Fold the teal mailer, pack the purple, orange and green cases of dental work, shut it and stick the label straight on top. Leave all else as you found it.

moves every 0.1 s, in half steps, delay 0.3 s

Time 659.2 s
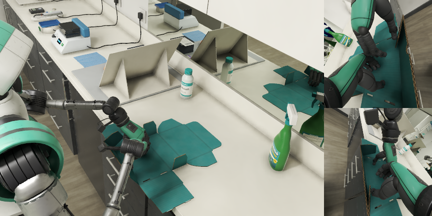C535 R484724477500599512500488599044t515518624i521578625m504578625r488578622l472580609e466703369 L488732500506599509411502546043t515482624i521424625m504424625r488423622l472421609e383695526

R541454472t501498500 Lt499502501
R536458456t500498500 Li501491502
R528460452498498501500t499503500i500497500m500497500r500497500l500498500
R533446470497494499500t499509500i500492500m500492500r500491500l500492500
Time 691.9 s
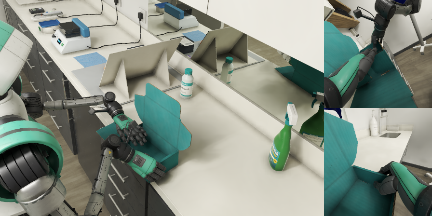C535 R512728472551576541571490430004t517540622i521560625m504559625r488557621l473557609e457709388 L479735511523588458443547568028t551395575i527357597m504347602r482355597l460375581e379697524

R504522502 Lt504503503l500501502
R504520502 Ll500501502
Rt499507497i500494498 Ll500501502
Ll500502503
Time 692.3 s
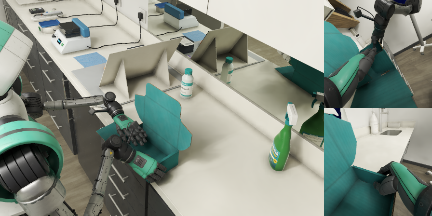C535 R512729472549576543572493431005t517539622i521560625m504559624r487557622l473557609e457709387 L479735511522588458443546568028t550395574i527357597m504347602r482355597l460376583e379697524

Rt498507497
Ll500500501
Ll500500501
R502502503500500500500t497507498
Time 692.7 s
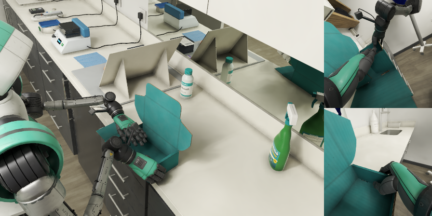C535 R512730472549576543572493431005t518540623i521560625m504559625r487557622l473557609e457709387 L479735511522588458443547568027t549394574i527357597m504347602r482355597l460377585e379697524

hold
hold
Lt504503503
R502502503 Ll500500499
